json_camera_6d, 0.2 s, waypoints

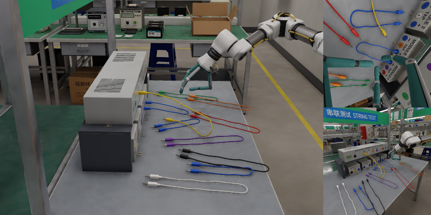R 101 -73 1599, -58 71 40, -80 -58 -13, 25, tips 0 -16 168, 18 9 199, -18 9 199. Base. Camera 1460, 0 -92 -40
{"arm": {"position": [0.101, -0.073, 1.599], "rotation": [-0.138, 0.394, -0.909, -0.804, -0.580, -0.129], "gripper": 0.025, "thumb": [0.000, -0.016, 0.168], "index": [0.018, 0.009, 0.199], "middle": [-0.018, 0.009, 0.199]}, "base": [0.000, 0.000, 0.000]}

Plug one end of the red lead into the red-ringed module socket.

{"arm": {"position": [0.172, -0.065, 1.578], "rotation": [-0.480, 0.351, -0.804, -0.718, -0.684, 0.130], "gripper": 0.025, "thumb": [0.000, -0.016, 0.168], "index": [0.018, 0.009, 0.199], "middle": [-0.018, 0.009, 0.198]}, "base": [0.000, 0.000, 0.000]}
